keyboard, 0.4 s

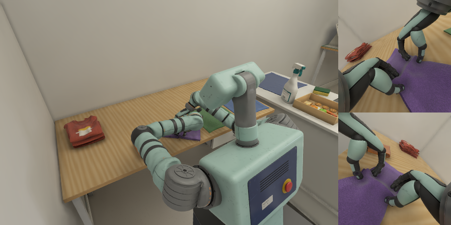R 41 726 954, -5 96 -26, -100 -6 0, 25, tips 13 20 105, 18 57 105, 4 58 105. L 37 725 877, 8 96 26, 88 5 -47, 23, tips 13 -20 105, 17 -56 105, 4 -56 105. Base. Camera 1523, -2 55 84, 100 4 0

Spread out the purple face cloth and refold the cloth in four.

R> r1 x13 thumb -1 5 0 index 0 -8 1 middle -1 1 0 L> x23 thumb 0 -6 0 index 0 7 0 middle 0 5 0
